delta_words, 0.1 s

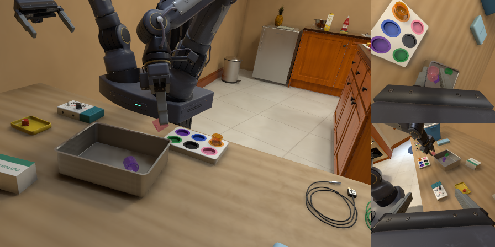R -387 152 899, 68 56 -47, -63 11 -77, 110. L -21 280 610, 21 85 -47, 2 -49 -87, 29. Camera 1202, 5 42 91, 99 -11 0

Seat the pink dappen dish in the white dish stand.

R right 0 tipaway 0 L right 32 down 2 away 6 cw 7 tipright 17 close 6
